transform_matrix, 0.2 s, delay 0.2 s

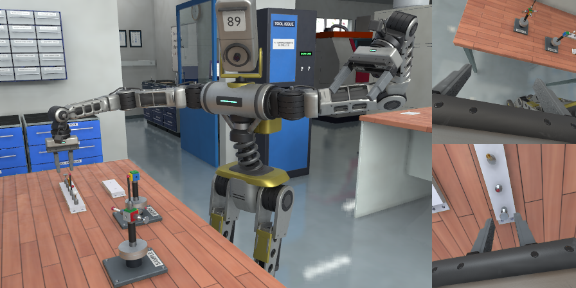R 499 -497 75, 0 0 -100, 94 -34 0, 35. L 239 491 400, 61 -29 -74, -37 -93 6, 110. Base. Camera 1138 839 486, -73 -64 -23, -66 75 -1
right matrix: 0.336 0.942 -0.002 0.499 0.942 -0.336 -0.002 -0.497 -0.003 -0.001 -1.000 0.075; gripper: 0.035
left matrix: 0.705 -0.366 0.608 0.239 -0.232 -0.929 -0.290 0.491 0.671 0.064 -0.739 0.400; gripper: 0.110
base: 0.000 0.000 0.000

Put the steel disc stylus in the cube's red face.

right matrix: 0.337 0.942 -0.001 0.499 0.942 -0.337 -0.003 -0.497 -0.003 -0.001 -1.000 0.043
